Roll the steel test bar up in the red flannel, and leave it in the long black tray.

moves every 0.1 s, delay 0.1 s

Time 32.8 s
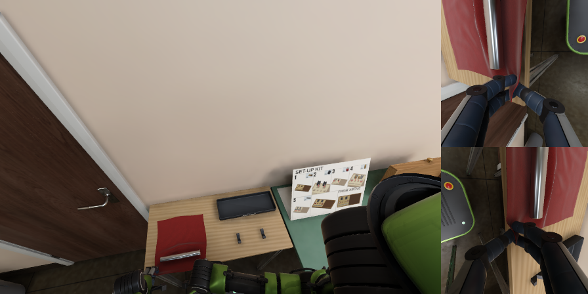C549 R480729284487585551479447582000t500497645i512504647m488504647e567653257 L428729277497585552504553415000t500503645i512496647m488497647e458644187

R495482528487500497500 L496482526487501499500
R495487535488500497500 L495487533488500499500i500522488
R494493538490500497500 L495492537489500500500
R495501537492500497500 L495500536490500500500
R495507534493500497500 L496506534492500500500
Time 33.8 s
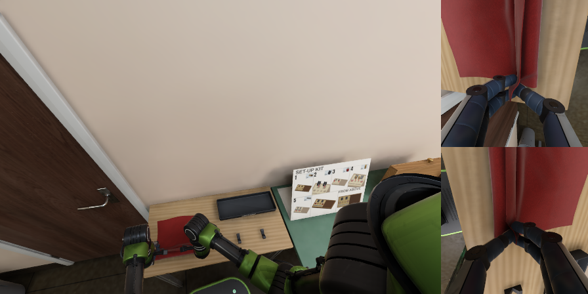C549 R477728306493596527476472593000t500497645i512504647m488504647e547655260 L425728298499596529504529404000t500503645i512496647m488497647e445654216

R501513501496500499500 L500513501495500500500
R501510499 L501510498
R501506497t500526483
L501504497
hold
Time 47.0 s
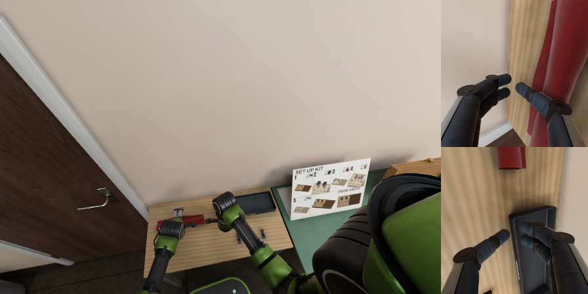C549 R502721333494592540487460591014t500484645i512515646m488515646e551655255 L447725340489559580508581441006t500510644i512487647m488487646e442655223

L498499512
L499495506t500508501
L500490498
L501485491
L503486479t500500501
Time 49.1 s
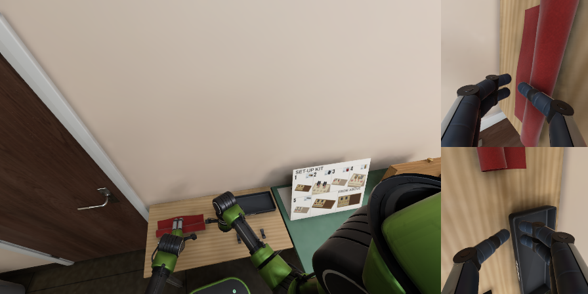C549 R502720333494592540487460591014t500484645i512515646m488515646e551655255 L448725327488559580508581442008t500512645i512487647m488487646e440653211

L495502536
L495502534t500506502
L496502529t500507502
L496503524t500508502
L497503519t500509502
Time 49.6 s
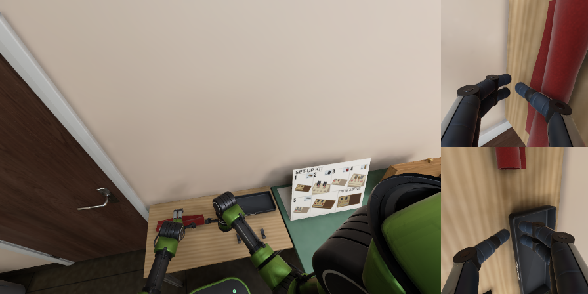C549 R502721333494592540487460591014t500484645i512515646m488515646e551655255 L447725340488559580508580441006t500510644i512487647m488487646e442655223

L498499513
L499495506t500508502
L500490498t500507502
L501485490
L503486479502500500500t500501500
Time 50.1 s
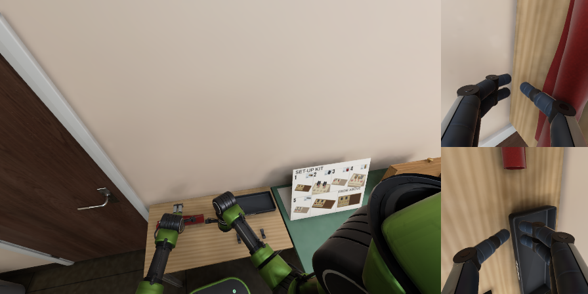C549 R502721332494592540487460591014t500484645i512515646m488515646e551655255 L446724344488560579509580440014t500518646i512487647m488487646e442655228

L505490470t500496499
L505496466t500495499
L504498469t500495499
L503499479
hold
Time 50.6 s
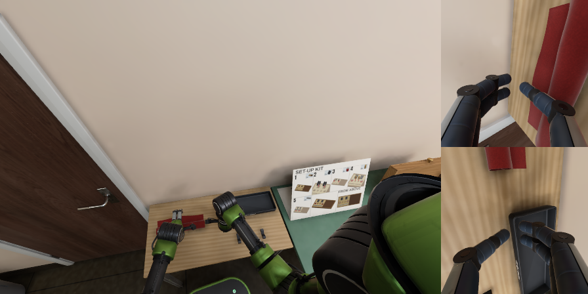C549 R502720332494592540487460591014t500484645i512515646m488515646e551655255 L447720334488559580509581442012t500516646i512487647m488487646e441654217

hold
L500500499
hold
hold
L501503491
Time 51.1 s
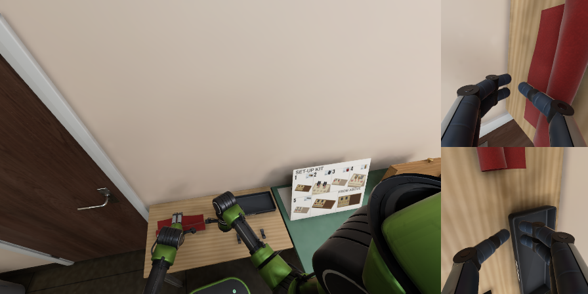C549 R502720332494592540487460591014t500484645i512515646m488515646e551655255 L448721332488559580509581442010t500514646i512487647m488487646e440654214

L503507483
L503514479
L503518484
L500515502
L497509519
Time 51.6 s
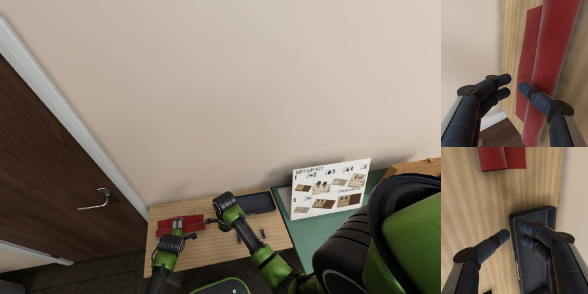C549 R502720333494592540487460591014t500484645i512515646m488515646e551655255 L449725327488559580509581442009t500513645i512487647m488487646e440653211

L495504532t500503501
L495502536t500506502
L495502534t500507502
L496502529t500508503
L496503524t500509503
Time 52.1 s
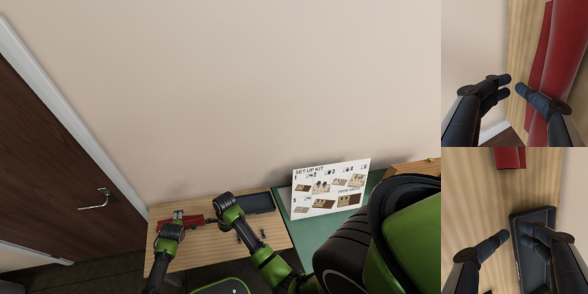C549 R502721333494592540487460591014t500484645i512515646m488515646e551655255 L447726339488559580509581442006t500509644i512487647m488487646e441655221

L497503519t500509503
L498499513t500509502
L499495506
L500490499t500507501
L501485491
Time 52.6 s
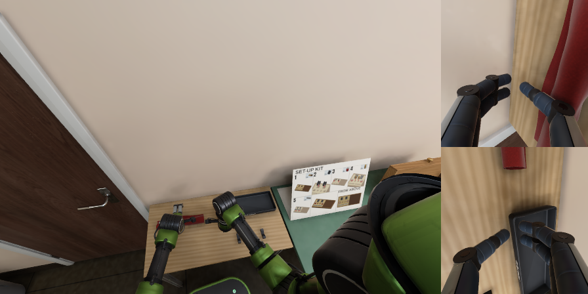C549 R502720333494592540487460591014t500484645i512515646m488515646e551655255 L446724345488560579509580441014t500518646i512487647m488487646e442655228

L503486479t500500499
L505490470t500495499
L505496466
L504499469t500496499
L503499479
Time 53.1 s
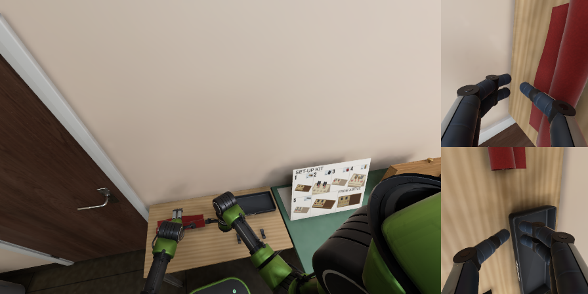C549 R502720332494592540487460591014t500484645i512515646m488515646e551655255 L447720336488559580509581442012t500516646i512487647m488487646e441655219

Lt500499500
hold
L500500499
hold
hold
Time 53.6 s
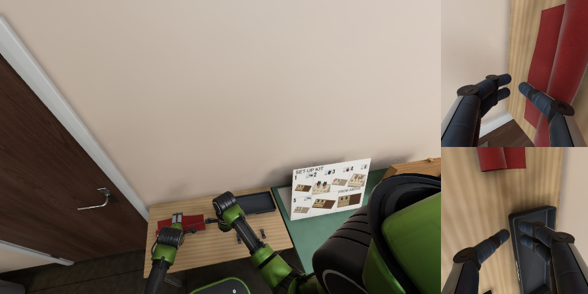C549 R502720332494592540487460591014t500484645i512515646m488515646e551655255 L448721332488559580509581442011t500515646i512487647m488487646e440654214

L501503490
L503507483
L503514479
L503517483
L500515501
L497509519
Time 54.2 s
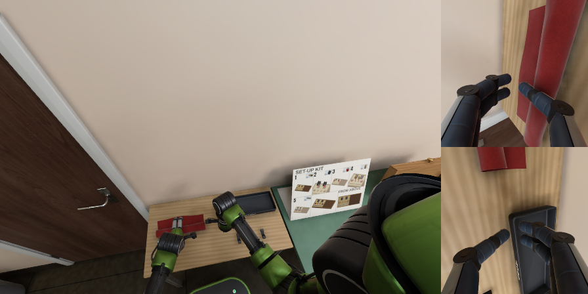C549 R502720332494592540487460591014t500484645i512515646m488515646e551655255 L448724327488559580509581442011t500515646i512487647m488487646e440653211

L495504532
L495502536t500505502
L495502534t500507502
L496502530t500508502
L496503524t500508503
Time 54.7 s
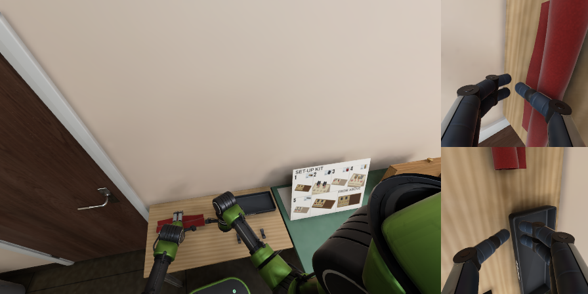C549 R502721333494592540487460591014t500484645i512515646m488515646e551655255 L447726337488559580509581442006t500509644i512487647m488487646e441655221

L497503519501499500500t500509503
L498500513
L499495507t500508502
L500489499t500507501
L501485491
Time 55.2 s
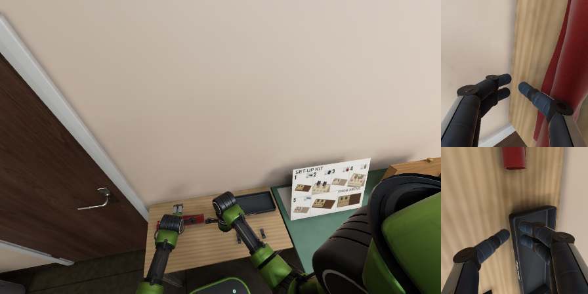C549 R502721333494592540487460591014t500484645i512515646m488515646e551655255 L446725345488560579509580441012t500516646i512487647m488487646e442655228

L503486479t500500499
L505491470t500496499
L505496466t500495499
L505498469t500496499
L503499479
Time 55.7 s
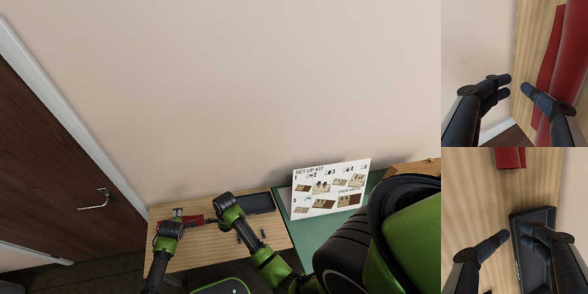C549 R502720332494592540487460591014t500484645i512515646m488515646e551655255 L447721337488559580509581442013t500517646i512487647m488487646e441654219

hold
Lt500499500
hold
hold
hold
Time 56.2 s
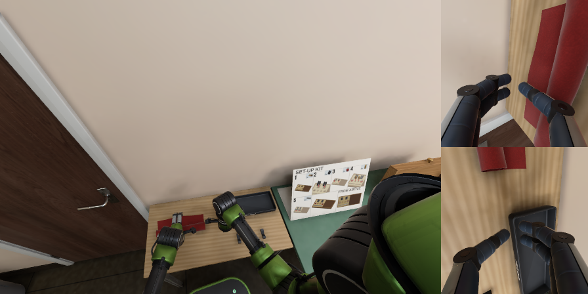C549 R502720332494592540487460591014t500484645i512515646m488515646e551655255 L448721332488558580509581442011t500514645i512487647m488487646e440654214

L501503490
L502507482
L503514478
L503517483500501500500
L501514501
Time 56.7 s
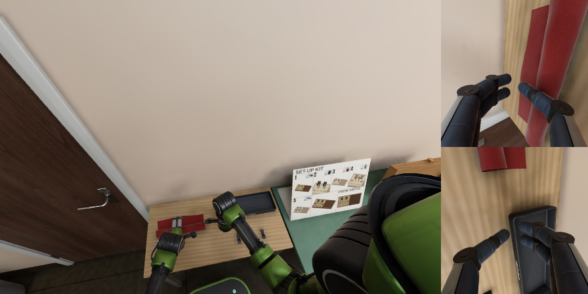C549 R502720332494592540487460591014t500484645i512515646m488515646e551655255 L448723327488558580509581442010t500514646i512487647m488487646e440653211

L498509520
L496504533
L495503537t500505502
L495502534t500507502
L495502529t500508503
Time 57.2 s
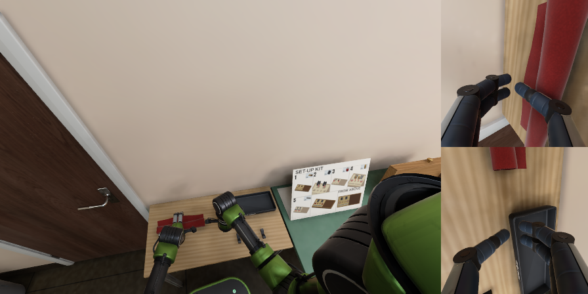C549 R502720333494592540487460591014t500484645i512515646m488515646e551655255 L447726335489559580508581442005t500509644i512487647m488487646e441654218

L496503524t500509503
L497503519t500509503
L498500513t500509502
L499495506t500508502
L500489499t500507501
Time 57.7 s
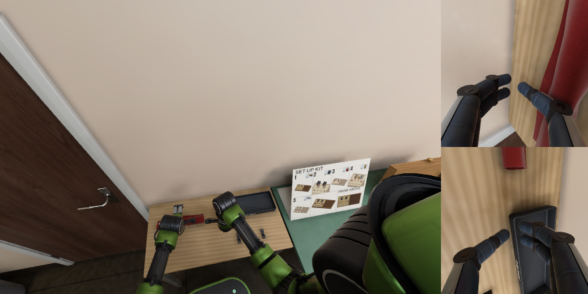C549 R502720333494592540487460591014t500484645i512515646m488515646e551655255 L446725344489560579509580441011t500514646i512487647m488487646e442655228

L501485491
L503486480t500500499
L504491470t500496499
L505496466t500495499
L504498469t500496499
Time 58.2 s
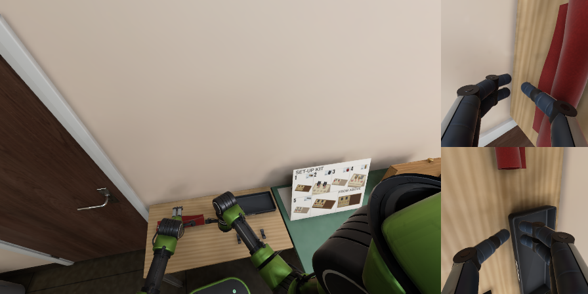C549 R502720332494592540487460591014t500484645i512515646m488515646e551655254 L447721338488559580508581442014t500518646i512487647m488487646e442655221

L503499479
hold
L501500496t500499500
hold
hold
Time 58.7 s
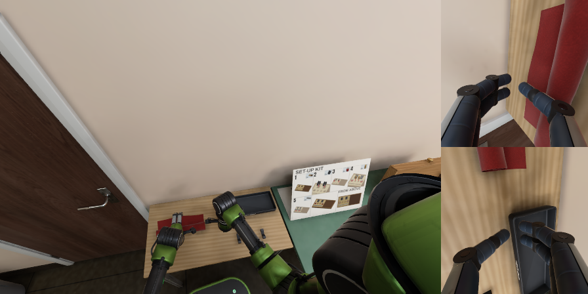C549 R502720332494592540487460591014t500484645i512515646m488515646e551655255 L448721332488559580509581442011t500514645i512487647m488487646e440654214

hold
hold
hold
L501503491
L502507484
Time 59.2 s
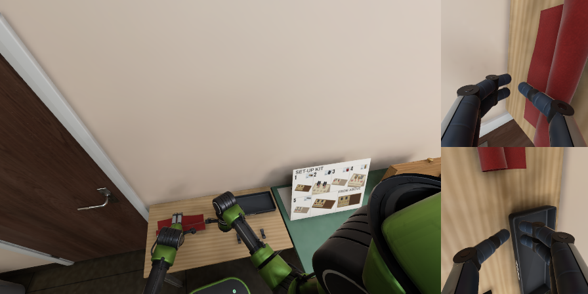C549 R502720332494592540487460591014t500484645i512515646m488515646e551655255 L448721332488559580509581442010t500514645i512487647m488487646e440654214

L503514479
L503517484
L500514501
L498508520
L495504533
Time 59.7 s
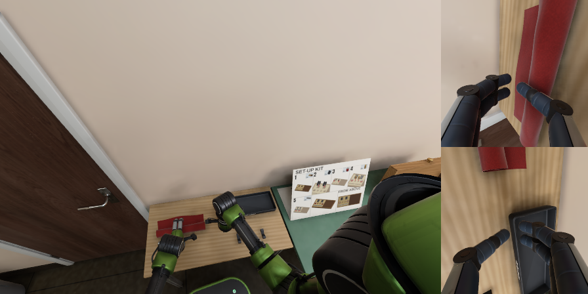C549 R502720333494592540487460591014t500484645i512515646m488515646e551655255 L448725328488558580508581442007t500511644i512487647m488487646e440653211

L495503537t500505502
L495503534t500506502
L496502529t500508503
L496503524t500509503
L497503519t500509503
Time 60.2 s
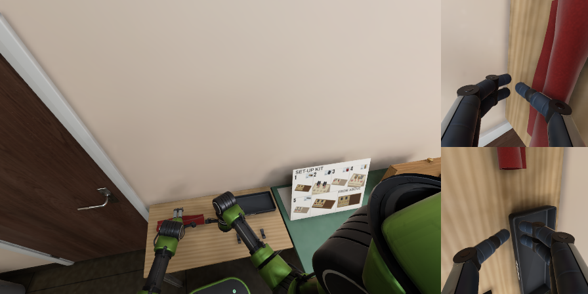C549 R502721333494592540487460591014t500484645i512515646m488515646e551655255 L446725341489559580508581441006t500510645i512487647m488487646e442655223

L498500513t500509502
L499495506
L500489498t500507501
L502485491
L503486480t500501500
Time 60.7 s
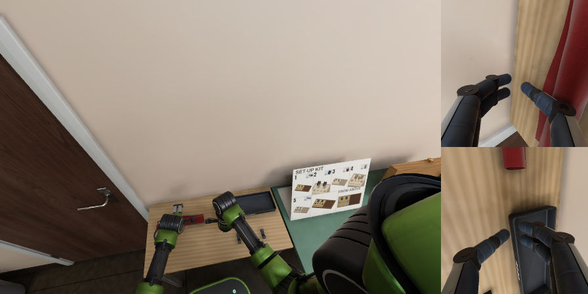C549 R502721332494592540487460591014t500484645i512515646m488515646e551655255 L446723344489560579509580441015t500519647i512487647m488487646e442655227

L505490471t500496499
L505496466t500495499
L504498469t500495499
L503499479
L501500489
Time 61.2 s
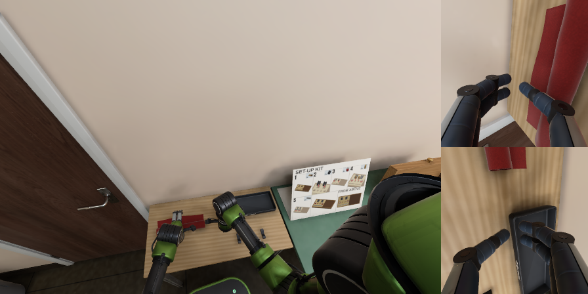C549 R502720332494592540487460591014t500484645i512515646m488515646e551655255 L448720334488559580509581442011t500515646i512487647m488487646e441654217

L501500496
hold
hold
hold
L501503490
L502507483
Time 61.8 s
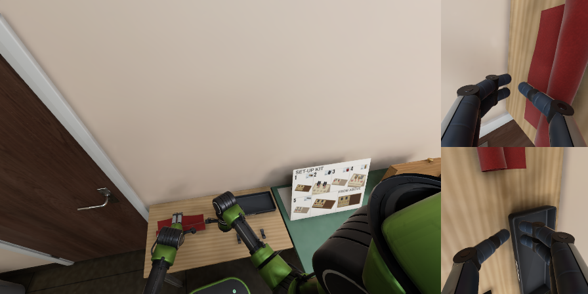C549 R502720332494592540487460591014t500484645i512515646m488515646e551655255 L448720332488559580509581442010t500514646i512487647m488487646e440654214

L503514479
L502517484
L500514501
L497509519
L496504532499500500500
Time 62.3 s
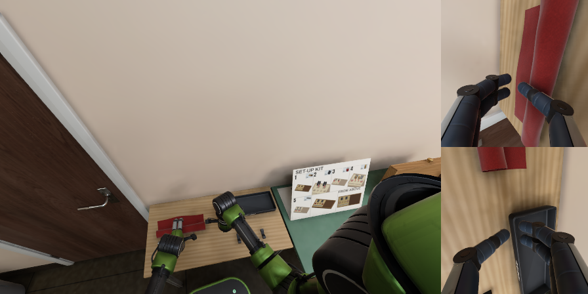C549 R502720333494592540487460591014t500484645i512515646m488515646e551655255 L449725327488558580508581442008t500512645i512487647m488487646e440653211

L495503536t500504501
L495502534t500506502
L496502530t500508502
L496503524t500509503
L497503519t500509503
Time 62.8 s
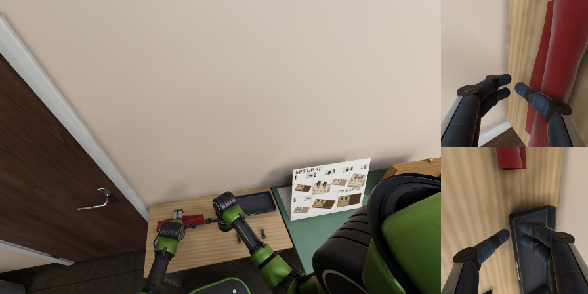C549 R502721333494592540487460591014t500484645i512515646m488515646e551655255 L447725340489559580508580441006t500510644i512487647m488487646e442655223

L498500513t500509503
L499495506t500508502
L500489499t500507501
L501485490
L503486479t500500499
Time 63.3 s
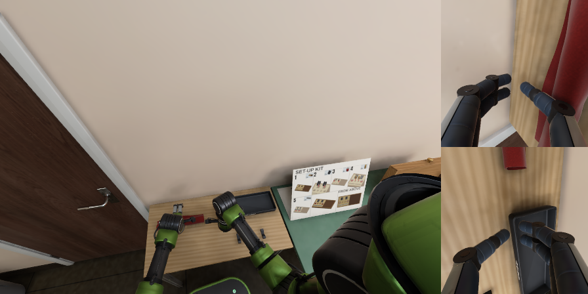C549 R502721332494592540487460591014t500484645i512515646m488515646e551655255 L446724344489560579508580440015t500518647i512487647m488487646e442655228

L505490470t500496499
L505496466t500495499
L504498469t500496499
L503499479
hold
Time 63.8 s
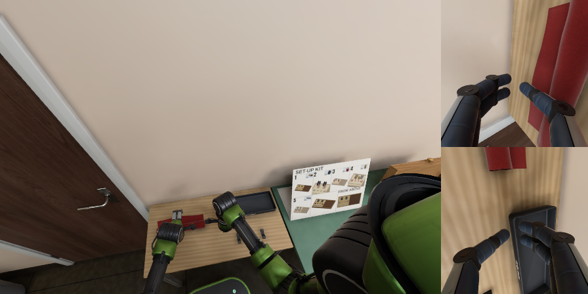C549 R502720332494592540487460591014t500484645i512515646m488515646e551655255 L447721334488559580509580441012t500516646i512487647m488487646e441654217

Lt500499500
hold
hold
hold
L501503490
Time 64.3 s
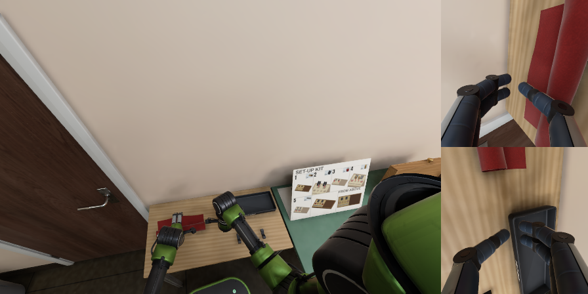C549 R502720332494592540487460591014t500484645i512515646m488515646e551655255 L448720332488559580508581441010t500514645i512487647m488487646e440654214

L502508482
L503515478
L503518483
L500514500
L498508518
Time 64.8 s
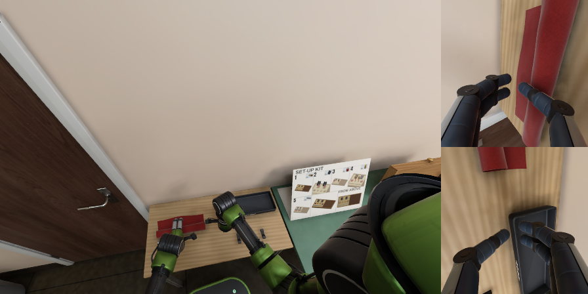C549 R502720333494592540487460591014t500484645i512515646m488515646e551655255 L449725326488559580508581442010t500513645i512487647m488487646e440653211

L495504531
L495502538500500500500t500505502
L494502538t500506502
L495502537t500508503
L495503533t500509503
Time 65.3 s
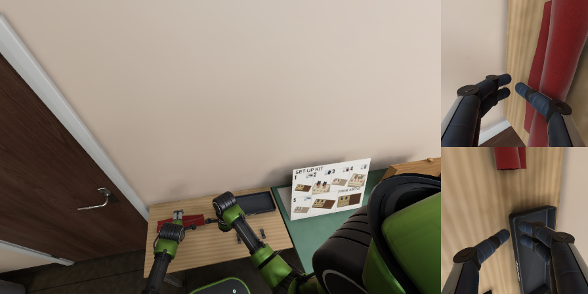C549 R502721333494592540487460591014t500484645i512515646m488515646e551655255 L447725339488559580508581441006t500509644i512487647m488487646e441655221

L496503528
L497504523t500509502
L498504518502499500500
hold
L499505505
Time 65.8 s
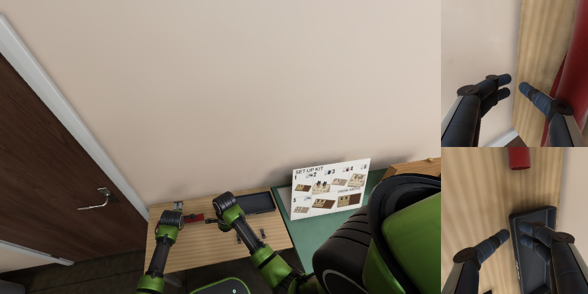C549 R502721333494592540487460591014t500484645i512515646m488515646e551655255 L445725349489560579508580440012t500515646i512487647m488487646e443655232

hold
Lt500504500
hold
hold
R492501498500500506500 Lt500504500
R483503496500501512500
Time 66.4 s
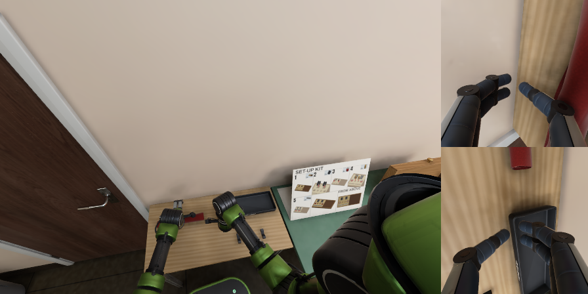C549 R502720333494592540487460591014t500484645i512515646m488515646e551655255 L445725350488560579509580441011t500515646i512487647m488487646e443655234

R475504494500501517500 Lt500504500
R471505493501501520500
R470505493501501521500 Lt500504501
R469506492500501522500 Lt500504501
R469507493500500522500
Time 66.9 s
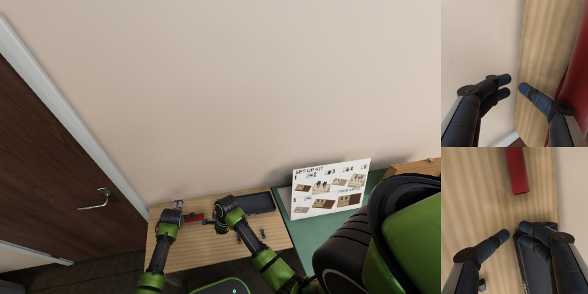C549 R494722331478589540495458591014t500484645i512515646m488515646e553655253 L445725350488560579509580441011t500514645i512487647m488487646e443655234

R470509493500500521500
R472512494500500517500
R473515495500501512500
R476516497 Lt500503500
R479515499
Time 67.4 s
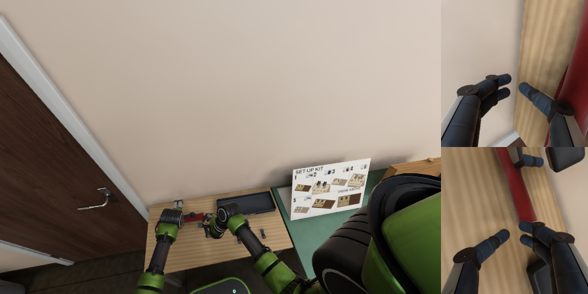C549 R480726328454579540508458591013t500484645i512515646m488515646e553654252 L445725350488560579509580441011t500515646i512487647m488487646e443655234

R485512501
R489508503
R494505503 L501501498
L500497498
L498491497503500499500
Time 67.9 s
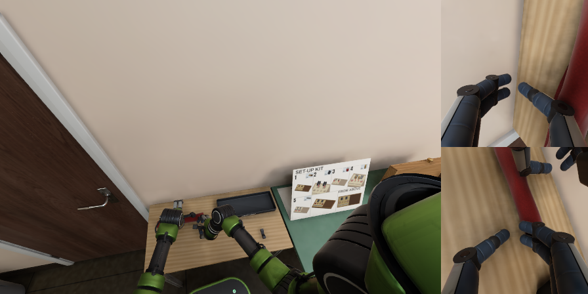C549 R473731329452578541509458590013t500484645i512515646m488515646e551655256 L445725350488560579509580441010t500514645i512487647m488487646e443655234

L494487494503500497500t500503501
L487487484503500495500t500501501
L480491473502500493500t500498500
R500499499 L474495464502500493500t500497500
L472497461501500493500t500497499
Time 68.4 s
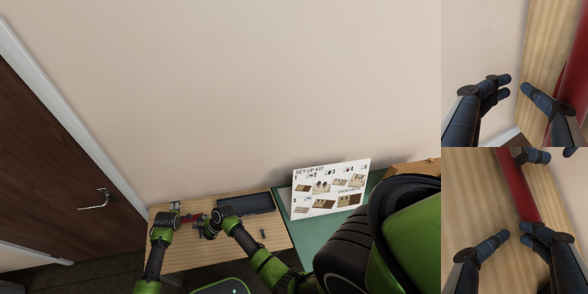C549 R473731329452578541509459591013t500484645i512515646m488515646e551655255 L442721346491559580512581442013t500517646i512487647m488487646e442655227

L475498465501500494500
L480499471501500495500
L488499481
hold
L498499496
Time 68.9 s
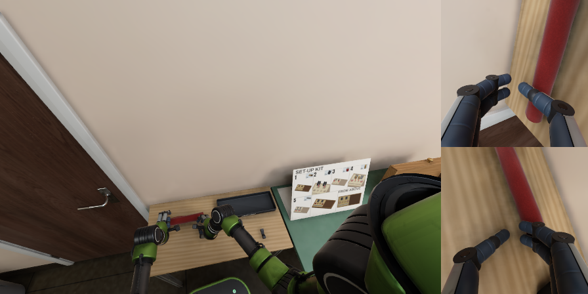C549 R473731329452578541509459591013t500484645i512515646m488515646e551655256 L433721334496558581519580443010t500514645i512487647m488487646e445654215

L499500498500499500500
L500500499
hold
hold
hold
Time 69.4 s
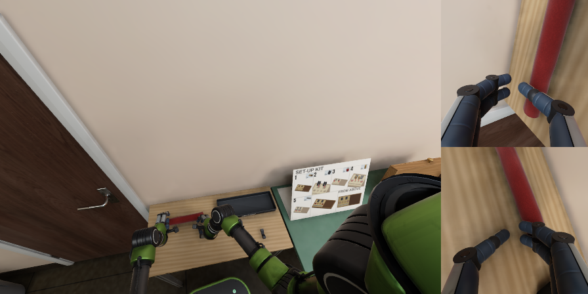C549 R473731329452578541509459591013t500484645i512515646m488515646e551655256 L432721332496558581520580444010t500514645i512487647m488487646e445654214

hold
hold
hold
hold
hold
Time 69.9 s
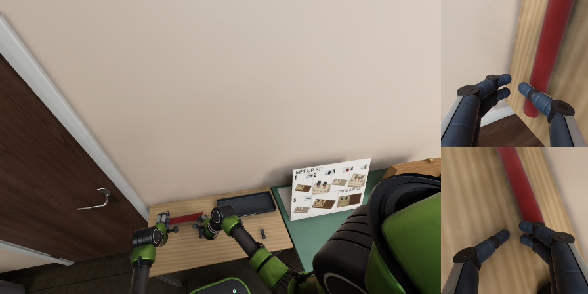C549 R473731329452578541509459591013t500484645i512515646m488515646e551655256 L432721332496558581520580444010t500514645i512487647m488487646e445654214

hold
L500507502
L499515506
L498517513
R501499499 L497514519
